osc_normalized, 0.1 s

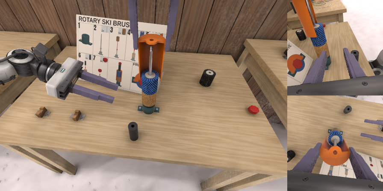R 496 24 300, 0 0 -100, -1 100 0, 73. L 436 142 158, -1 -93 -37, -100 1 0, 45. Camera 148 8 486, 66 7 -75, 11 -99 0

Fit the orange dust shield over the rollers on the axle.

[0.002, 0.000, -0.024, 0.000, 0.000, 0.000, -0.06, 0.000, 0.000, 0.000, 0.000, 0.000, 0.000, 0.30]
